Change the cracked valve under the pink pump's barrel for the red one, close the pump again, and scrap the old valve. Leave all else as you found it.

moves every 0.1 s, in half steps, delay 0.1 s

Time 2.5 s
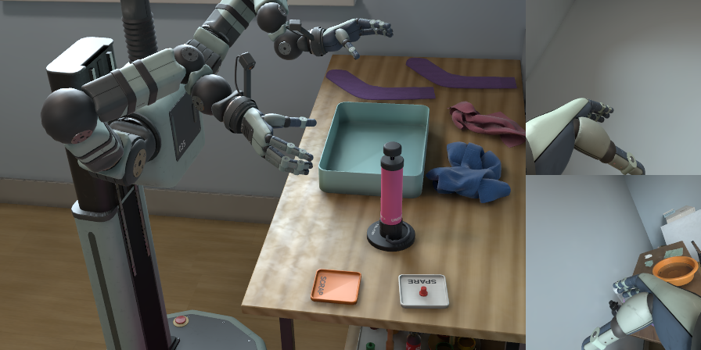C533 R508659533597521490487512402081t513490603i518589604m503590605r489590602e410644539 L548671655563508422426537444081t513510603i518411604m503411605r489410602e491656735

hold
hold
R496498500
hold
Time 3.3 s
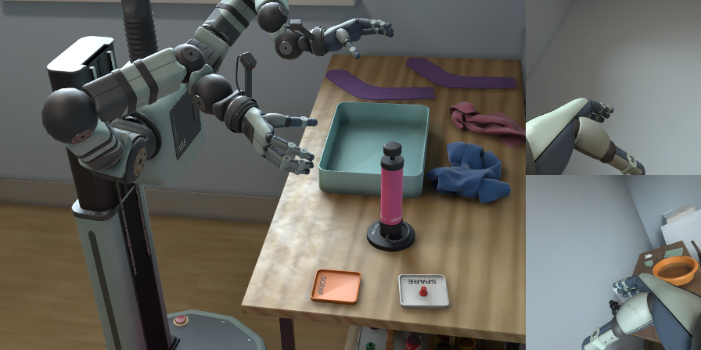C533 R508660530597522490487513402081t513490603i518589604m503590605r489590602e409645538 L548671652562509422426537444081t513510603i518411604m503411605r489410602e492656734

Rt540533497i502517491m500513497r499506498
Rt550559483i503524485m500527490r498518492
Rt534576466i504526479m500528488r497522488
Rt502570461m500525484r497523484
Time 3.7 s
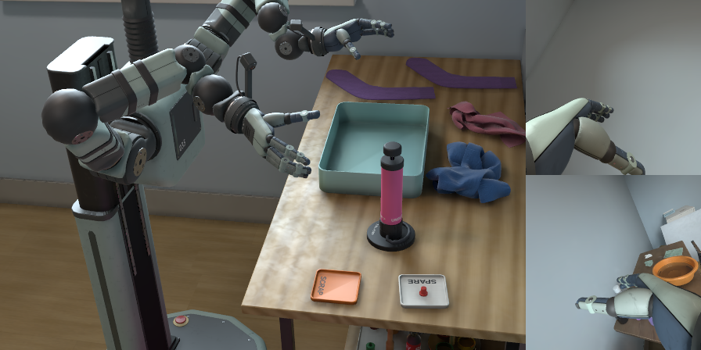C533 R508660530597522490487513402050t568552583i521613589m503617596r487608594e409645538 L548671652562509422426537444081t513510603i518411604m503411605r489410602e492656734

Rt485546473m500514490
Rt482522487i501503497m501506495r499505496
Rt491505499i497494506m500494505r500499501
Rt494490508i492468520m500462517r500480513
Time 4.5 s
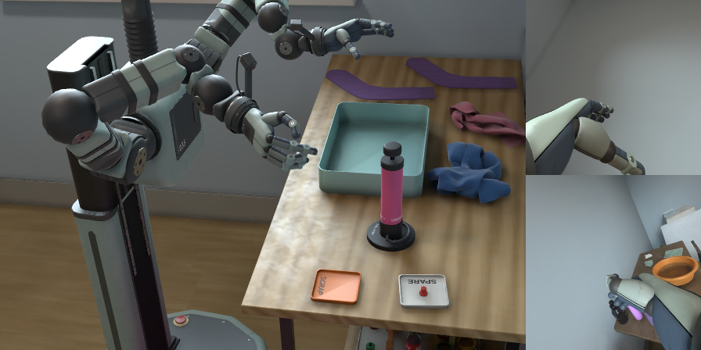C533 R508660530597522490487513402000t532555573i514551607m505540576r491538577e409645538 L548671652562509422426537444081t513510603i518411604m503411605r489410602e492656734

Rt487485495i500493498r501496480
Rt493492499i500497499m500499495r500500493
Rt497499498 Lt500499500i500501500m500501500r500502500
R500500502t498499499i500499500r500500499 Lt500494502i500503501m500502500
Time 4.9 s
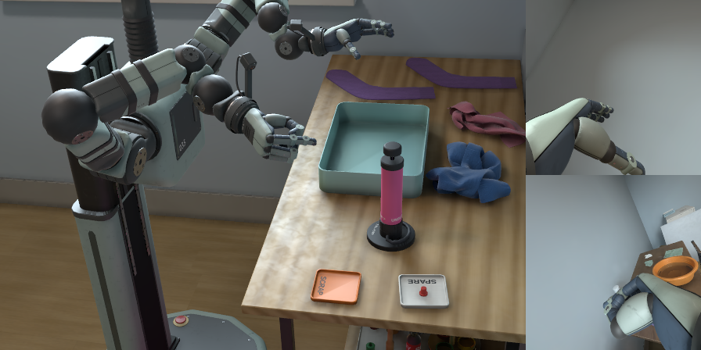C533 R508660530597522490487513402000t519537570i515540605m505537563r491534556e409645538 L548671652562509422426537444081t513510603i518411604m503411605r489410602e492656734

R502502504498498502500 L498502498502502500500t500499500i500501500m500501500r500501500
R509506511492496505500t499500499 L499506494510504503500t500499501i500501501m500502500r500502500
R521512518485492509500t499500499i500499500 L501510492516508503500t500499500i500502500
R532520527479490512500t500500499i500499500 L501516488524512504500t500496501i500503501m500501500r500503500
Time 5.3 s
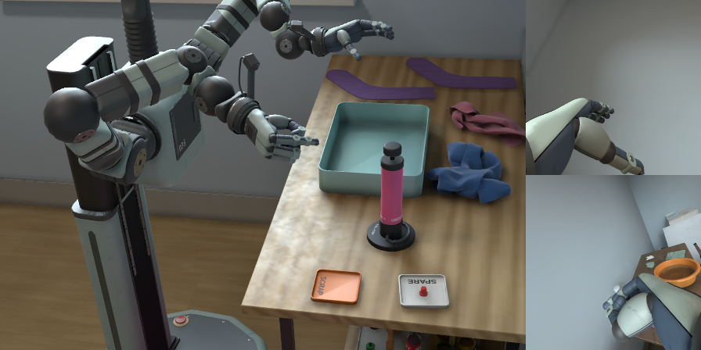C533 R510662532597524491489507401000t518537568i515541605m505537562r491534556e411644539 L548673651560515421423539449081t513508604i518413605m503413605r490413602e491661738

R541526534475486516500t500500499 L503520484530514505500t500487502i500507501m500502500r500504500
R545532538472484518500 L502522478532518505500t500499500i500499499m500503500r500503500
R545534536472484518500 L502524474534518505500t500498501i500498500r500503500
R545536540472484518500 L502524476534518505500t501481502i500507501m500508501r500502500
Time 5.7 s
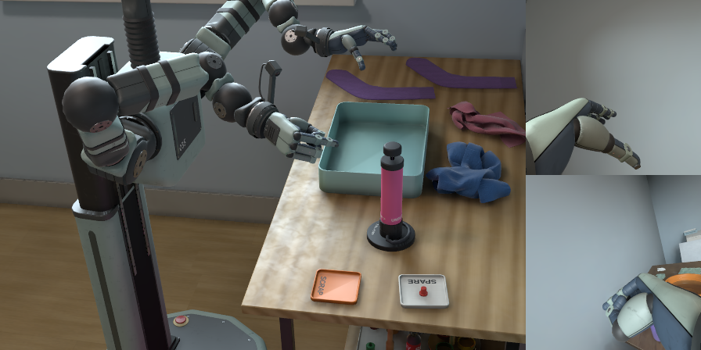C533 R520669539594535496501486401000t518537568i515539604m505537562r491534556e420641543 L549678646550535420417545468073t513502605i517420607m503415605r490417602e491666743

R543540542473482516500 L502524476534518505500t500502499i500496498m500503500r500503500
R542544544473482516500 L502526476534518507500t500503499i500499499m500504500
R542546546473482516500 L502524474534518507500t500510497i500497498r500502500
R540550548473480516500 L504524474534518507500t500500499i500501500m500502500
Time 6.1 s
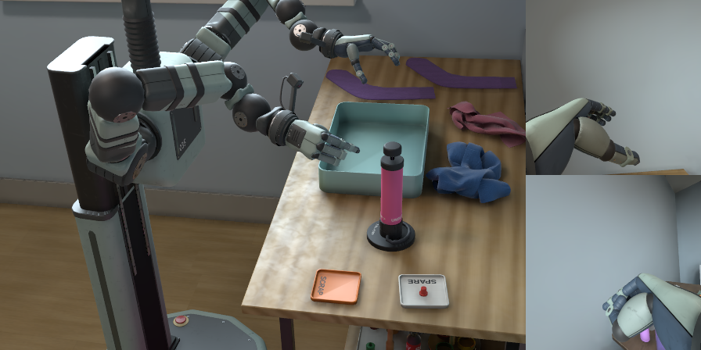C533 R529678549589546499516467407000t518537567i515539604m505537562r491534556e431640548 L550685641537556426412546491069t513501605i517419606m503420605r490419602e492664740

R538554549473480516500 L504526474534516505500t501479500i500511501m500507500
R536556553473480516500e557512517 L502526472534516505500t500501500i500501500m500500499
R531558555473480516500 L502526474534518507500t500505499i500499499m500498500
R529562557473478514500 L502526474534518507500i500495499m500496500
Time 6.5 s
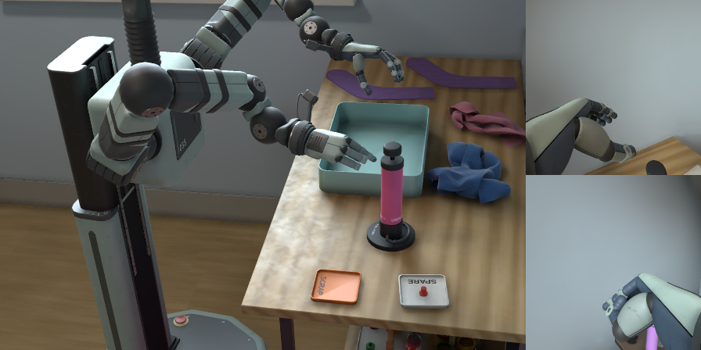C533 R538692561582557501536451421000t518537567i515539604m505537562r491534556e443642552 L551692636523577440410540516064t513498605i518422606m503421605r490420602e494659734

R527566559475478514500 L502528472534518505500
R523568560475478512500 L502528472534516505500
R519570564475476512500 L502526472534516507500e519480445
R514572565475476512500 L502526472534518507500
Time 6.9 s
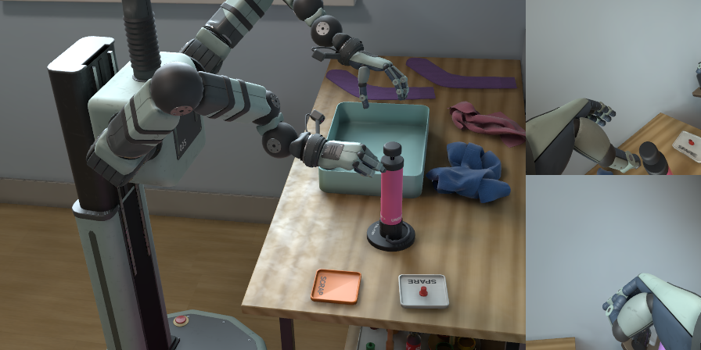C533 R543706573577564503551442436000t518537567i515539604m505537562r491534556e455646559 L552698631514589456411531534068t513501604i518421606m503420605r490420602e497654724

R508572567477476512500 L502528472534518505500
R504576571477476510500 L502528472534518505500
R500576570477476508500 L502528472534516505500
R496578572479476508500 L503528470534516507500
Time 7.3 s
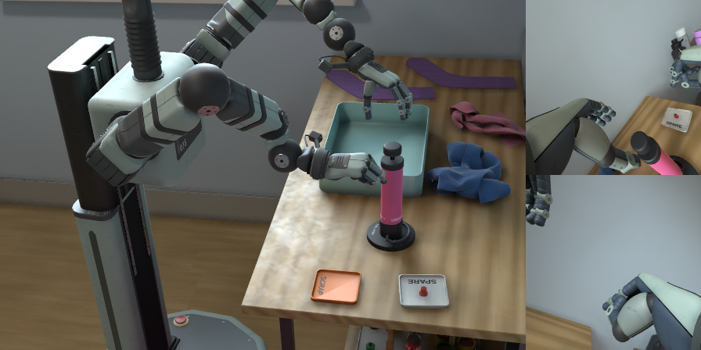C533 R545722587571571504565437457000t518537567i515539604m505537562r491534556e466651567 L553704626506597478416516551068t513501604i518421606m503420605r490420602e500650710

R490576573481476506500 L502526472532516507500
R483574575481476506500 L500522478526514504500
R479572575481476506500 L499516484518510502500
R473572576482476504500 L499510492512506501500
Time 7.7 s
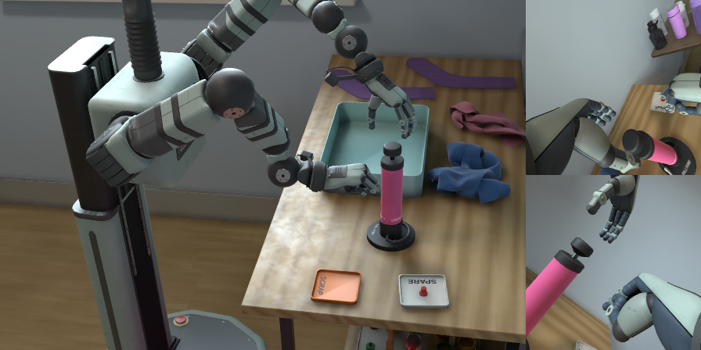C533 R542738603566575506574436479000t518537567i515539604m505537562r491534556e475659578 L553709622500600497421502561068t513501604i518421606m503420605r490420602e501648697

R469570578484476503500 L498504498
R465568577486478503500
R461564577488478503500 L498498500500500500500
R455560574488478501500
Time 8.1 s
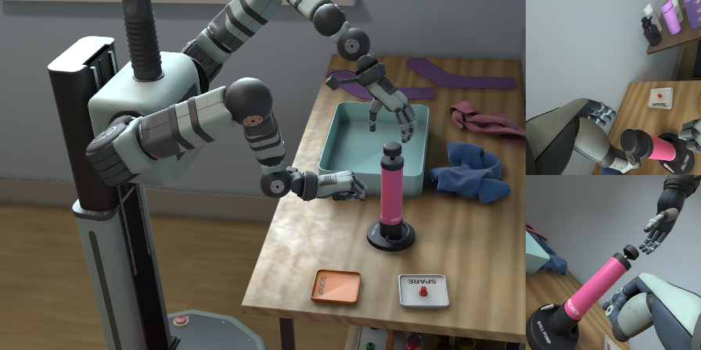C533 R536753619563577508577437499000t518537567i515539604m505537562r491534556e482671588 L554710621500600500421500562068t513501604i518421606m503420605r490420602e501648696

R454556570490480499500
R459546559492484501500
R468532543494488501500
R480518526496492500500
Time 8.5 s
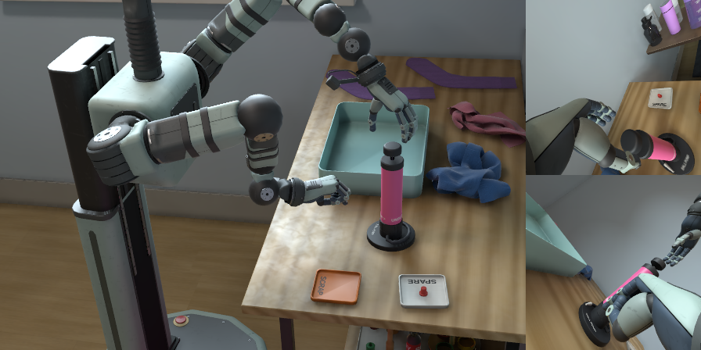C533 R528764632562578510577437512000t518537567i515539604m505537562r491534556e485682593 L554710621500600500421500562068t513501604i518421606m503420605r490420602e501648695

R489508513
R494502503
hold
hold
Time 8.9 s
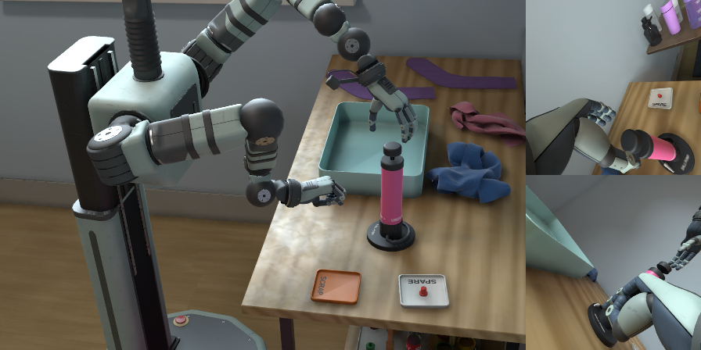C533 R527765634562578511577437514000t518537567i515539604m505537562r491534556e485684594 L554710621500600500421500562068t513501604i518421606m503420605r490420602e501648695

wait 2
R496498500
R494496499 L494498499
hold
R494498499
L496498498
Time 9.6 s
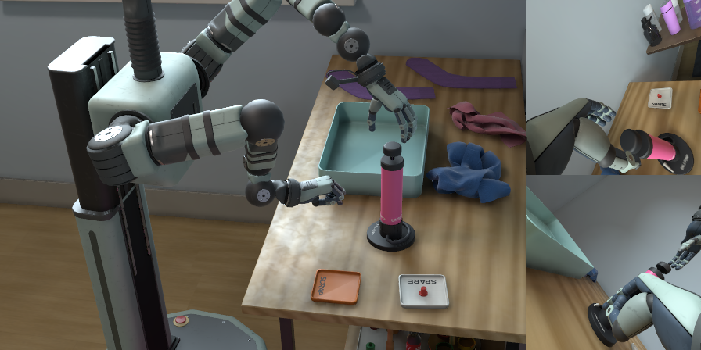C533 R526765634562578511577437514000t518537567i515539604m505537562r491534556e485684593 L553709621500600500422500562068t513501604i518421606m503420605r490420602e501647696

hold
hold
L500504500
L502512502500502500500
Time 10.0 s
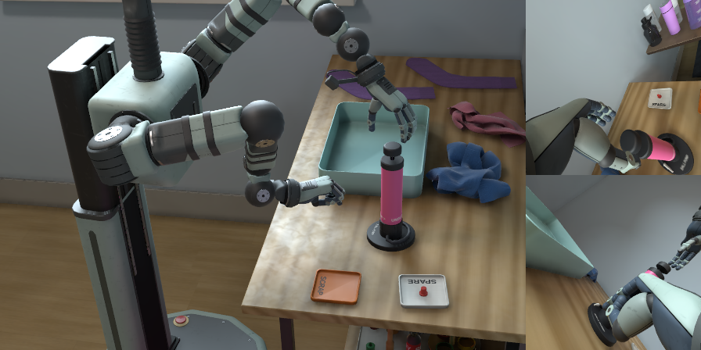C533 R526765634562578511577437514000t518537567i515539604m505537562r491534556e485685593 L553710621500600500422500562068t513501604i518421606m503420605r490420602e501648695

L505528506
L509544509500502500500
L509552507500502500500
L506556505500502500500t500497500i500501500m500502500r500502500
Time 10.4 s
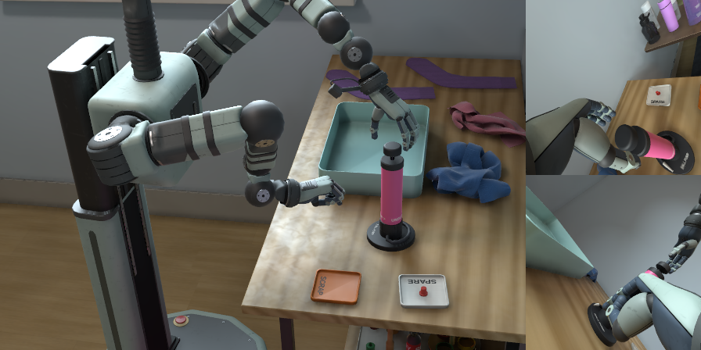C533 R526765634562578511577437514000t518537567i515539604m505537562r491534556e485685593 L555718623500600500422500563068t513501604i518421606m503420605r490420602e504651697

L500552502t500494500i500504500m500505500r500505500
L498546500t500494500r500505500
L498532500t500494500i500504500m500505500r500505500e516522499
L498516500t500494500i500504500m500505500r500505500
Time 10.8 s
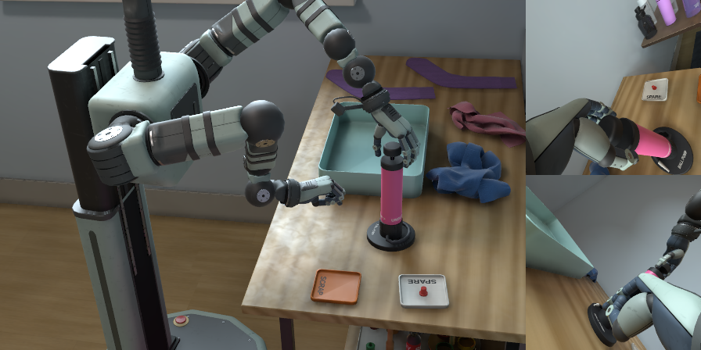C533 R526765634562578511577437514000t518537567i515539604m505537562r491534556e485684593 L556728623500600500423500564058t513495604i517424605m503425605r490425602e507656697

Lt500495500i500504500m500505500r500505500
L496500498t500495500i500504500m500505500r500505500
L496498498500498498500t499500500i500504500m500505500r500505500
Lt500501500i500504500m500505500r500505500
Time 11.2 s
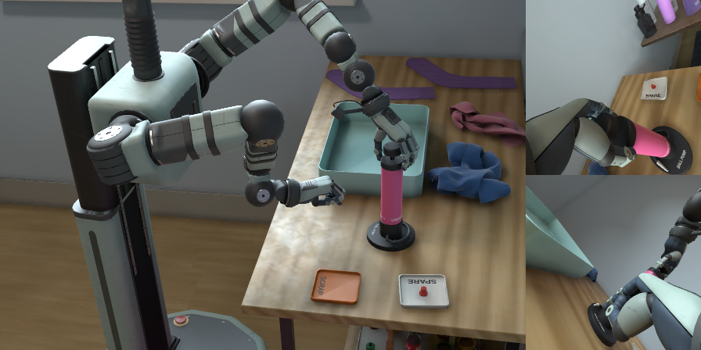C533 R526765634562578511577437514000t518537567i515539604m505537562r491534556e485684593 L556729623500600500423500563049t513492604i517429605m504431605r490431602e508656697

L498498498500498500500t500501500i500505500m500505500r500505500
Li500505500m499500500r500505500
L496498500500498500500i500505500m500499500r500505500
Lt500494500i500502499m500502499
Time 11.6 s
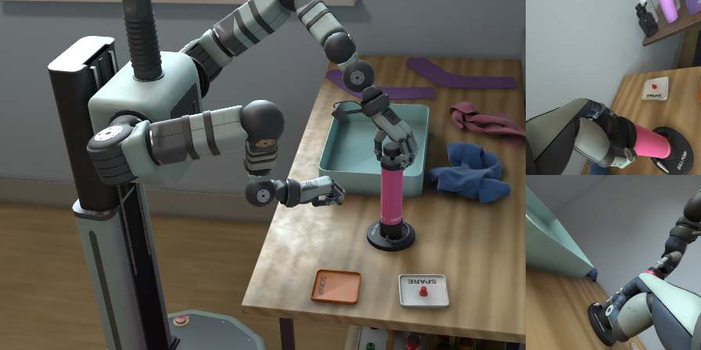C533 R526765634562578511577437514000t518537567i515539604m505537562r491534556e485684593 L556729623500600500422500562048t512494604i517433606m503432606r490437602e508656696

Lt501483499i500508499m500506499
Lt502473495i500514497m500509498
Lt502471494i500517497m500510498
L498496500t502471494i499519497m501511498
L496492502m501512498r500502500
L492486505i499519496
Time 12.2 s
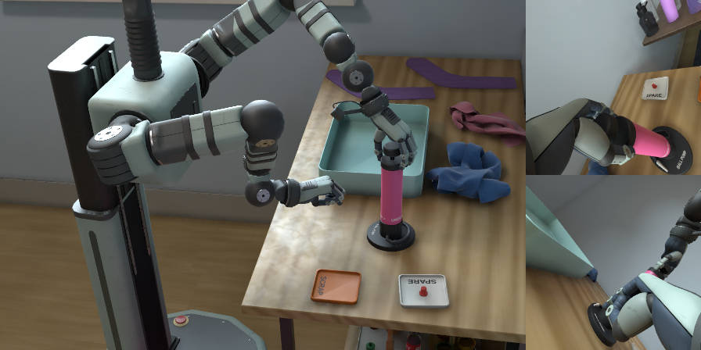C533 R526765634562578511577437514000t518537567i515539604m505537562r491534556e485684593 L556729623500600500422500562044t513490605i518433606m503433606r490439602e508656697

L485478513
L471476530
L458478545
L449482556
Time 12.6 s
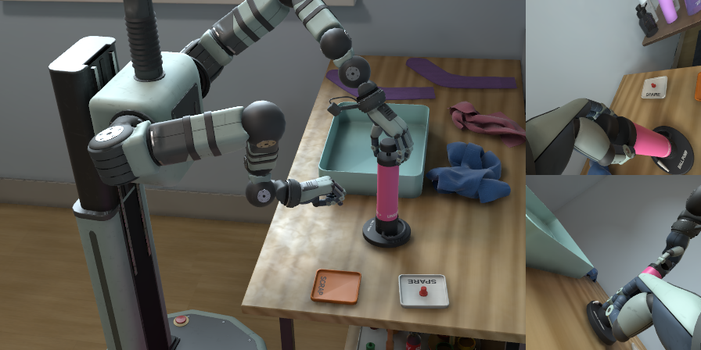C533 R527765634562578511577437514000t518537567i515539604m505537562r491534556e485685593 L552727628500600500422500562044t513490605i518434605m503434606r490440602e505653704

L449488556
L460498545
L471508530
L485510513
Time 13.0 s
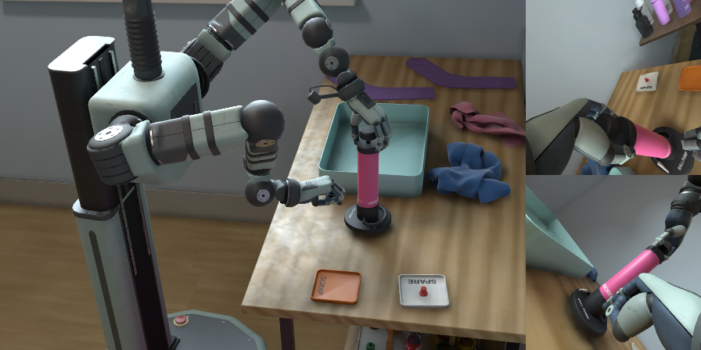C533 R526765634562578511577437514000t518537567i515539604m505537562r491534556e485684593 L543727639500600499422500562044t513490605i518434605m503434606r490440602e501653714

L492508503
L494504499
hold
L496498500
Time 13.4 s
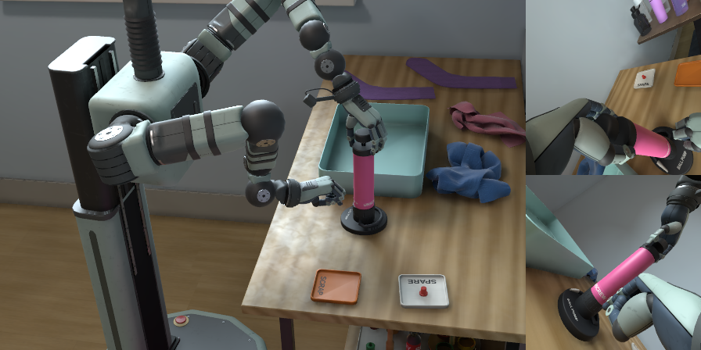C533 R526765634562578511577437514000t518537567i515539604m505537562r491534556e485684593 L542729640500600500422500562044t513490605i518434605m503434606r490440602e502653715

hold
hold
hold
Re498492502 Lt504457484i499526492m501515495
Re497488492 Lt506448475i499533488m501519493e506508499
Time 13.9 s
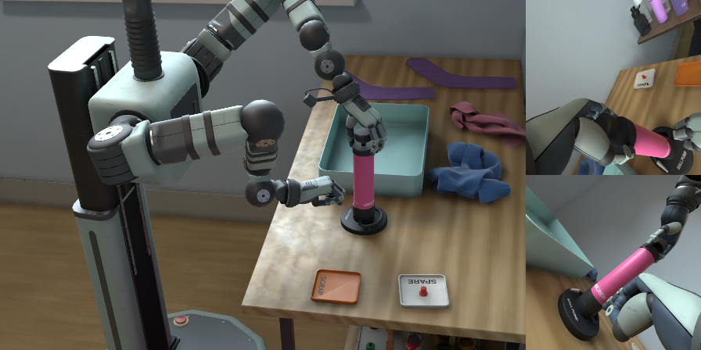C533 R526765634562578511577437514000t518537567i515539604m505537562r491534556e485684593 L542729640500600500422500562043t513490605i518434605m503434606r490440602e502653715

Re495488484 Lt506447474
Re495488484 Lt506447473i499536487m501522493r500508498
Re495488486 Lt506447472
R496498500500498500500e497486490
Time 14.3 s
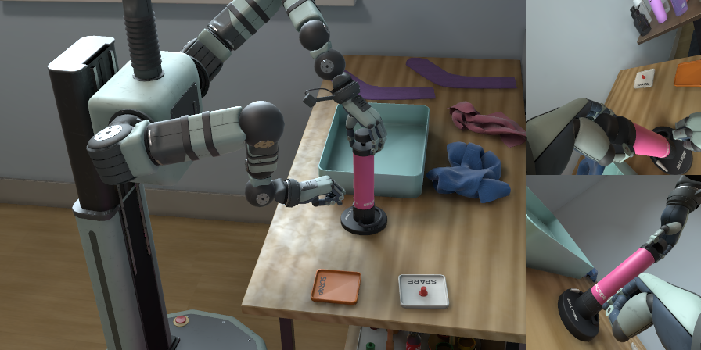C533 R526765634562578511577437514000t518537567i515539604m505537562r491534556e485683588 L542729640500600500422500562043t513489605i518434605m503434606r489442602e502654715

Re497488492
hold
hold
Re503500492
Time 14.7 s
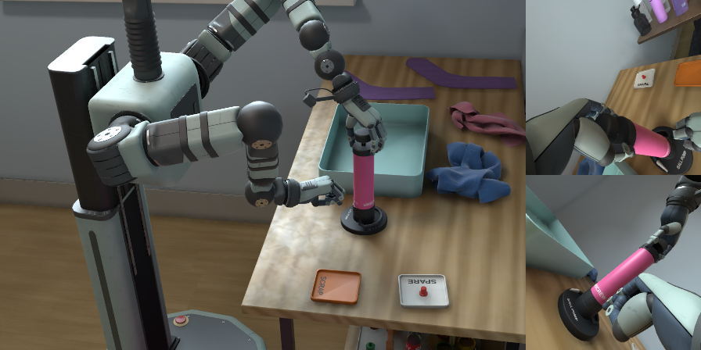C533 R526765634562578511577437514000t518537567i515539604m505537562r491534556e484681587 L542729640500600500422500562042t513489605i518434606m503434606r489443602e502654715

hold
hold
Re502510498
R498498502
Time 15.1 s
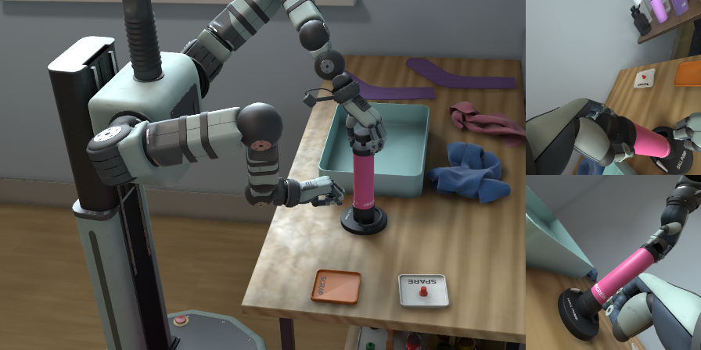C533 R526765634562578511577437514000t518537567i515539604m505537562r491534556e485682585 L542729640500600500422500562042t513489605i518434606m503434606r489443602e502654715

Re502520496
Re502522496
Re503524494
Re503526494
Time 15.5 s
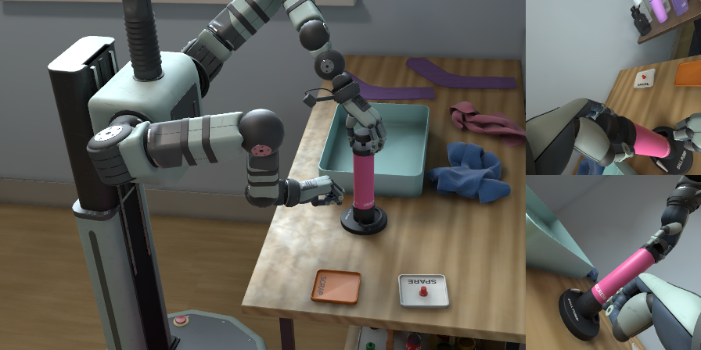C533 R526765634561578511577438515000t518537567i515539604m505537562r491534556e485686584 L542729640500600500422500562042t513489605i518434606m503434606r489443602e502654715

R500502498e503526492
R506510499e501530488
R516524499e501536484
R524542498e500550482
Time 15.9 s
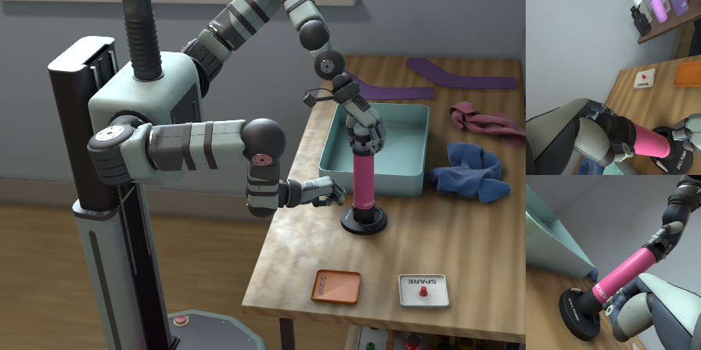C533 R528766634562578511577438515000t518537567i515539604m505537562r491534556e486692582 L542729640500600500422500562042t513489605i519434606m503434606r489443602e502654715

R524548500e499554486
R518542502e501546494
R508530501e500532500
R500524500e501522506
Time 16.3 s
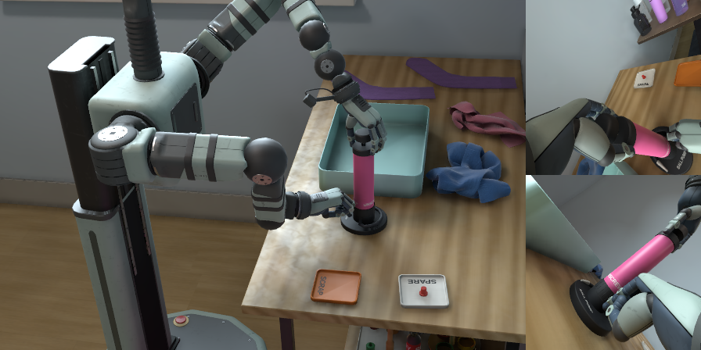C533 R533776634562578511577437515000t518537567i515539604m505537562r491534556e485701582 L542729640500600500422500562042t513489605i519434606m503434606r489443602e502654715

R496518500e502520504 L496498498500498500500
R496512500e500514502 L496502498500494500500
R496512498e498512498 L496504496502488500500
R498510498500498500500e498514496 L496504496502480500500
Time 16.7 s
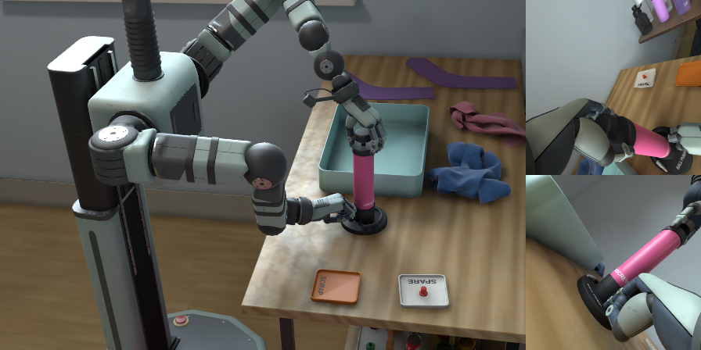C533 R532778634562578511576437514000t518537567i514541605m505537562r491534556e485703583 L541729640500600499420501559042t512489604i519434606m503434606r489443602e502654713

Re498508498 L496504496500468502500
L498504498500456502500
L498504498502446502500
Ri500498499 L498504500502438502500t515446473i497533487m500523492r502508498
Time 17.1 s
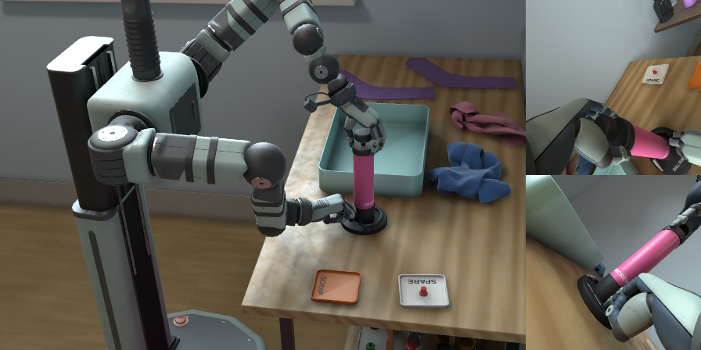C533 R532778634562577512576437514000t518537567i514542605m505537562r491534556e486703583 L542729639500600499407500537042t504489604i520436606m505434606r489441602e502650704

L498506500502432502500
L496506500502430502500t518446472
Ri500498499 L496506500502442502500
L496506498502470502500t518446472r501508498e494498453
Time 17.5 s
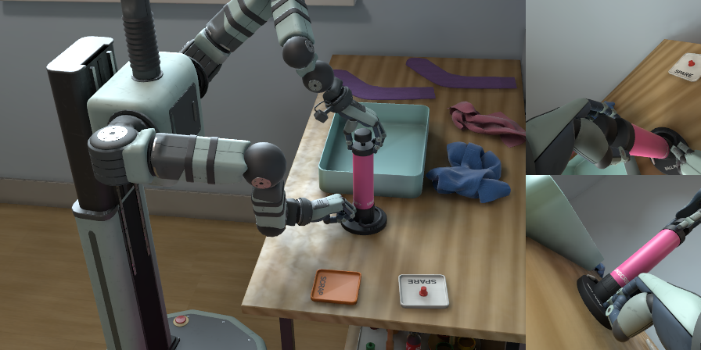C533 R533778634562577512576436514000t518537567i514540605m505537562r491534556e486703583 L542729639501600500400501491042t506490604i521437606m505434606r490441602e500647688

hold
L496508498500498502500t515445471i496534486m499522492
L496508496
hold
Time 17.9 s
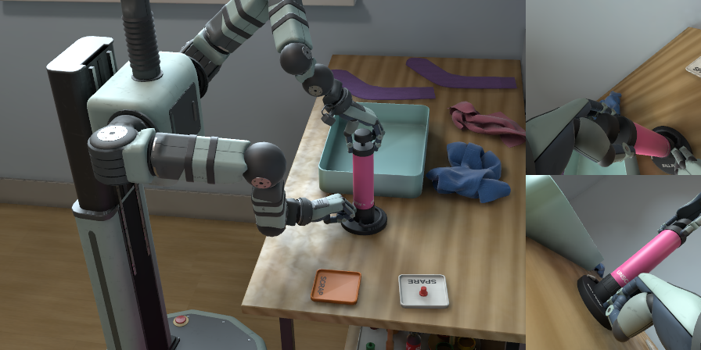C533 R533778634562577512576436514000t518537567i514540605m505537562r491534556e486703583 L542728640501600500401501483042t518490604i518435605m503436605r490445601e499646686

L497504494500492502500t504450477i499531489m501518494r500502500e497500484
Ri500499500 L497500494500480502500t500457484i499527493m501515496r500500501e485492465
L497498494500462502500t498464490i499522495m501512497r500497502e473486439
L496498496500444502500t496469492i500519496m502511497r500496501e463488416
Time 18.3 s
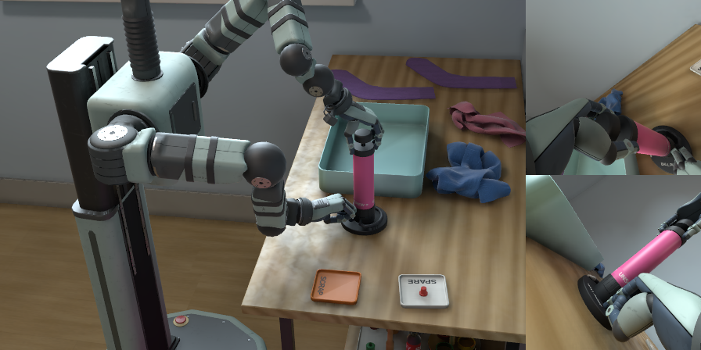C533 R533778634562577512576437514000t518537567i514541605m505537562r491534556e486703583 L542728640500600500404500473042t520489604i516434606m502436605r490446602e496644679

L498498496500432502500t495472494i501518497m502511497e464500409
L498500496500428502500t495474495i501517497m502511497r500499500e470514411
L498500498500432500500t497476495m502511497r501502500e477522422
Ri501496498 L498500500500440500500t499477495i499516497e482526432
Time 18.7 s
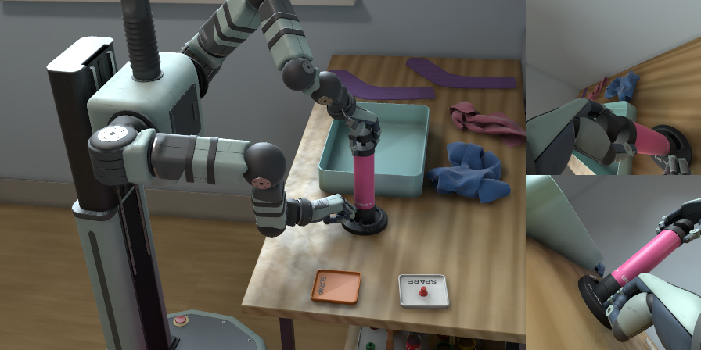C533 R533778634562577512576437514000t518537567i514542605m505537562r491534556e486703583 L542728640500600500427500431044t514490605i517433606m502434606r490442602e490645662

L498504500500458502500t500488499i499508499m501506499r500501500
Lt501500500i499500500m499500500r499500500
Lt501500500i500499500r500499500
Ri501495498 Lt501500500i500499500m499500500
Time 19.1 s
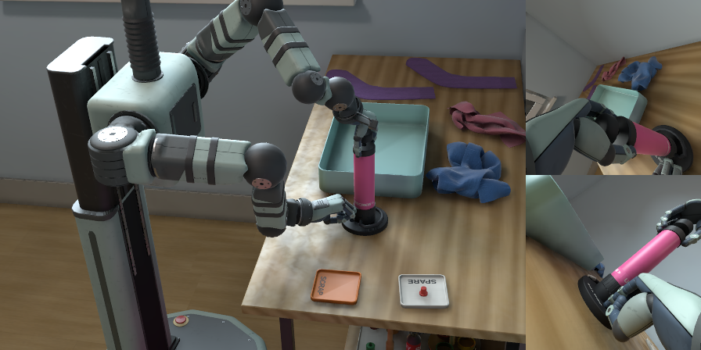C533 R533778634562577512576436514000t518537567i514543605m505537562r491534556e486703583 L542728640500600500446500416047t515492605i517432606m502433606r490441603e489648657

Ri501494498 L498502500500502500500t500501500m500499500r500498500
Li500499500
Lt500504500i500496500m500496500r500494499
Ri501493498 L498502500500502500500t499506499i500492499m501492499r500488499
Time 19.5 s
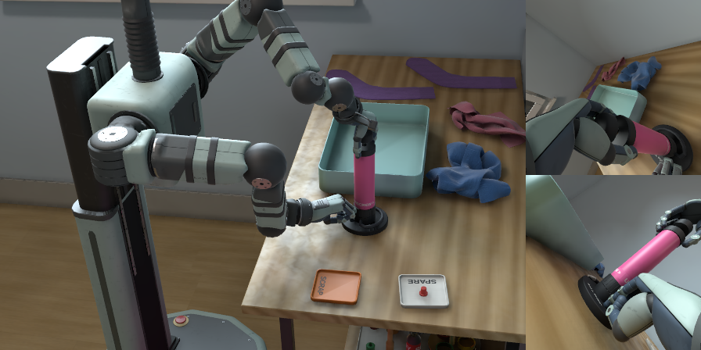C533 R533778634562577512576436514000t518537567i514543605m505537562r491534556e486703583 L542728639500600500445500417050t515493605i517429606m502431606r490439603e489648657

L500502500500514500500i500490499m501490499r500486499
L500500502498536500500t498503500i500495500m501494500
Ri501493498 L498498502498562500500i501500500m501499500
Ri501492497 L496498502498586500500t499499500m500502500r500498500
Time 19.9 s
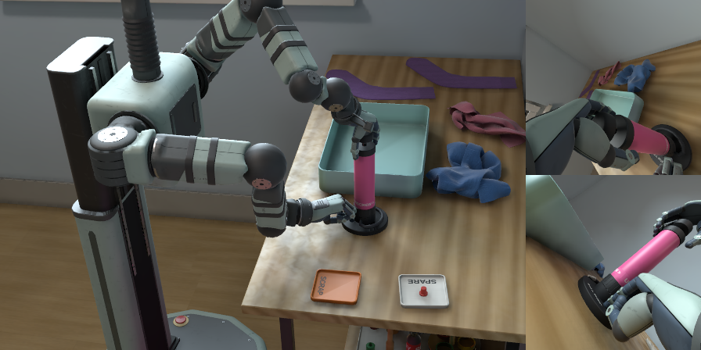C533 R533778634562577512576436514000t518537567i514542605m505537562r491534556e486703583 L542729639500600500431500428064t514498604i517421605m503422605r490426602e488644663

L496496500498602500500t499499500i500503500m500502500
L496496500498606500500i500502500
Ri501493497 L498498500498604500500
L498498500500606498500
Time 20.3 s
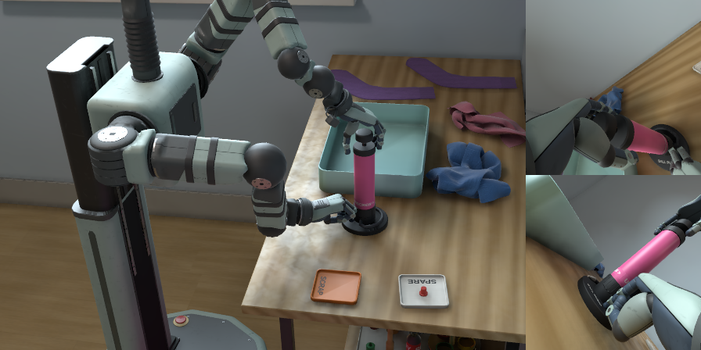C533 R533778634563577512576436514000t518537567i514540605m505537562r491534556e486703583 L541728639499600500400499493060t513497604i518424605m503424605r490425602e488637684

L498498502500606498500
L498496502500606500500
L498498502500606500500
L498498502498606498500
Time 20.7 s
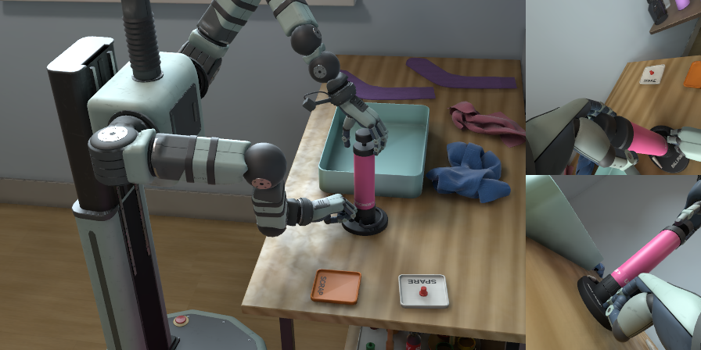C533 R533778634563577512576436514000t518537567i515540604m505537562r491534556e486703583 L541728639499600500424499565060t512497604i518425605m503425605r490425602e493642706

L498498500498608498500
L498500500500608500500
L498500500500608500500
L498500500500606498500
